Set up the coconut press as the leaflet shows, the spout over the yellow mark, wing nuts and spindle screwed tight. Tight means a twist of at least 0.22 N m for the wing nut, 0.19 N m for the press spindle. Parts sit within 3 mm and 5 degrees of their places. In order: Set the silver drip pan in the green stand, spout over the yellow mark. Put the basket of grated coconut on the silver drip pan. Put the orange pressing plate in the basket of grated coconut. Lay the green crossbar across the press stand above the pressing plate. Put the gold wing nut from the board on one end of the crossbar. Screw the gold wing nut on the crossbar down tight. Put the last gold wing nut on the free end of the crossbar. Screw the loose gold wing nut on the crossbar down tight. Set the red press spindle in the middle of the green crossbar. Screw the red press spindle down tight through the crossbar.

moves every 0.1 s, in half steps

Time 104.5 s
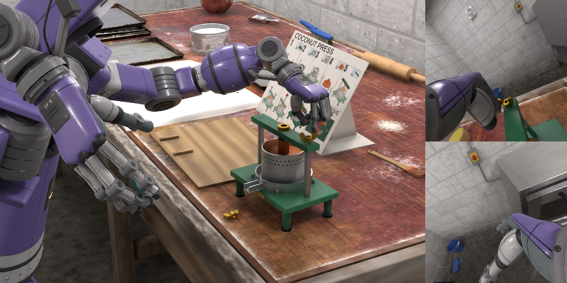C524 R477590442573561529509534406096t515488623i521606624m504606625r487607622e373589450 L556662630520595474441533574000t523457581i517453624m506457575r490460566e464645664

L505500462
L489502464i499501499
L476502470i499499501
L466500483
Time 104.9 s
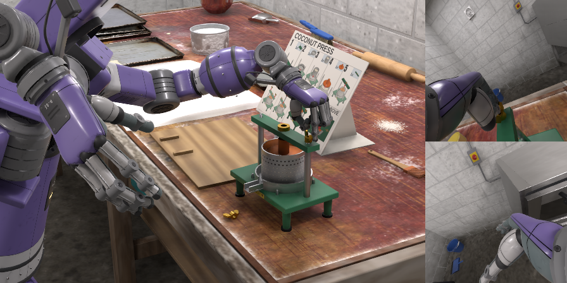C524 R477590442573561529509534406096t515488623i521606624m504606625r487607622e373589450 L554663623521595475441533574000t522457581i517452625m506457575r490460566e463647663

L462500495t499499499i501502499
L463500509
L470500522i501504498
L482500532i500505498
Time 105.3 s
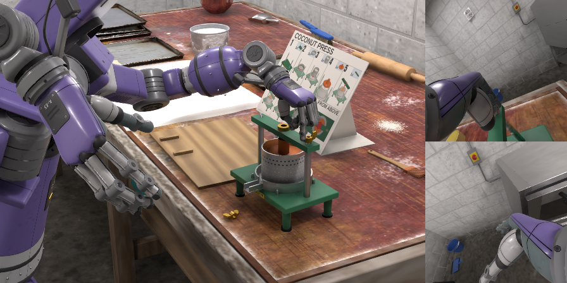C524 R477590442573561529509534406096t515488623i521606624m504606625r487607622e373589450 L547663626521594475441533574000t521456580i518451624m506457575r490460566e457647667

L493500539
L507500538i501507498
L521500533i501506498
L533500520i501507497
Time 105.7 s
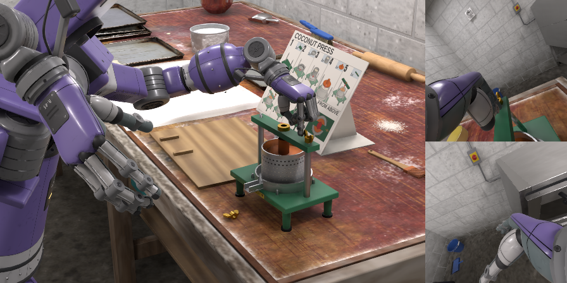C524 R476590442573561529509534406096t515488623i521606624m504606625r487607622e373589450 L549663633520594474441533574000t521456580i518458622m506457575r490460566e457646668

L537502508i501503498
L535502491i500499500
L533500479i499496502
L522500466i498492504
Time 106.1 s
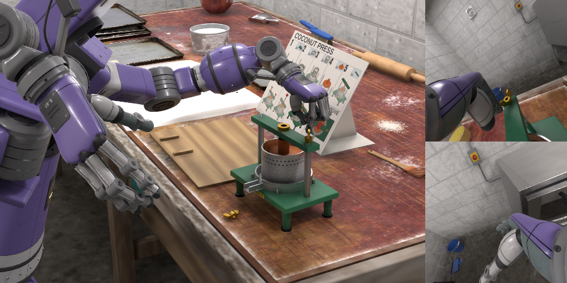C524 R477590442573561529509534406096t515488623i521606624m504606625r487607622e373589450 L556663632520595475440532573000t521456580i520466618m506457575r490460566e464645664

L509500454e510502492
L491500448i498489505e496506501
L477502442e485510506
L462504454i498492504
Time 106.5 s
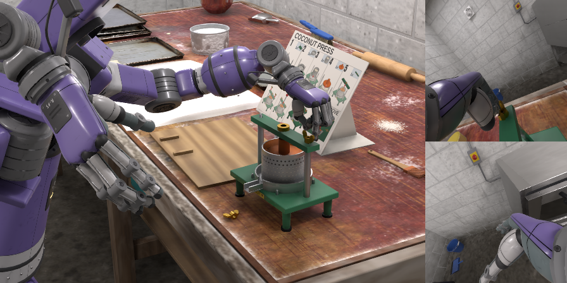C524 R477590442573562529509534406096t515488623i521606624m504606625r487607622e373589451 L555663624520595475441532574000t521456580i518455623m506457575r490460566e464646663

L460498483i499495502
L462502506
L469502520
L477502530i500499500
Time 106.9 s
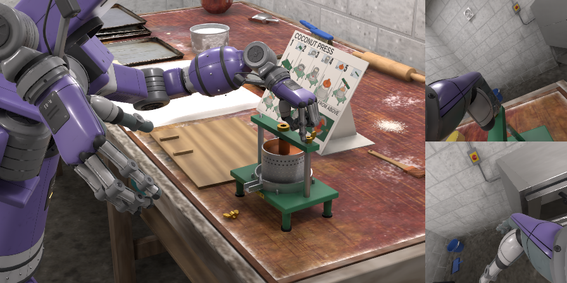C524 R477590442573561529509534406096t515488623i521606624m504606625r487607622e373589450 L548663625521595475441533574000t521456580i517452625m506457575r490460566e457647667

L488502536
L501502538
L517500534i500499500
L529500526
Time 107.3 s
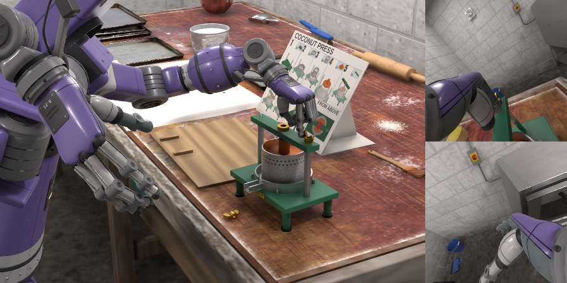C524 R476590442573561529509534406096t515488623i521606624m504606625r487607622e373589450 L549663632520594474441533574000t521456580i518454624m506457575r490460566e456646669

L535500515
L538500499
L535500485i499496501
L526500473i499496501
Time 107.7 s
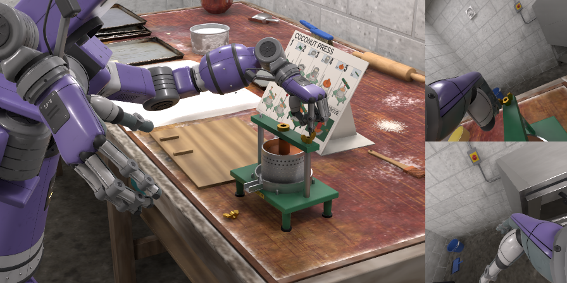C524 R477590442573561529509534406096t515488623i521606624m504606625r487607622e373589450 L556663631520595474441533574000t521456580i518455623m506457575r490460566e463645664

L515500465
L501500461
L487500464i499495501
L474500471
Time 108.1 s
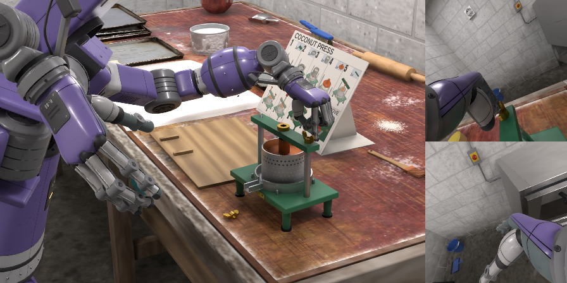C524 R477590442573562529509534406096t515488623i521606624m504606625r487607622e373589450 L555663624520595475441533574000t521456580i518454624m506457575r490460566e464646663

L464502483i499495502
L461500499i499494502
L464500513i499495501
L473500525i499499500
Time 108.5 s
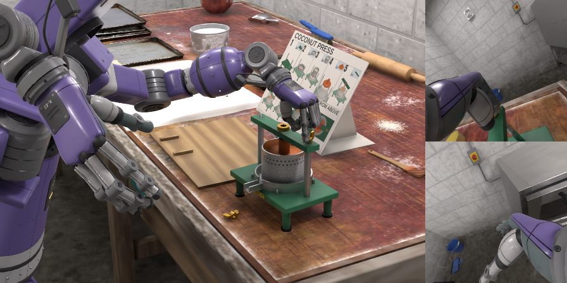C524 R477590442573561529509534406096t515488623i521606624m504606625r487607622e373589450 L548663625521595475441533574000t521456580i516447626m506457575r490460566e458647667

L482502532
L497502537
L509500537i500501500
L524500532i500502499
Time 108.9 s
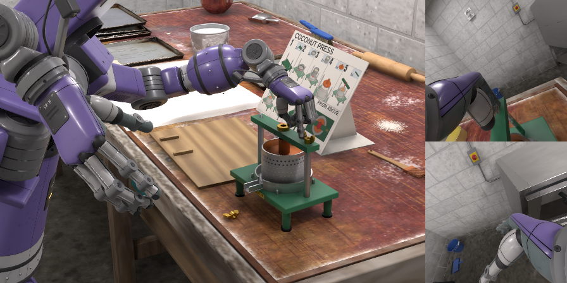C524 R476590442573561529509534406096t515488623i521606624m504606625r487607622e373589450 L548663631520595474441533574000t521456580i517450625m506457575r490460566e456646668

L535500521i500502499
L538500505i500501500
L537500491i499496501
L530500478i499497501
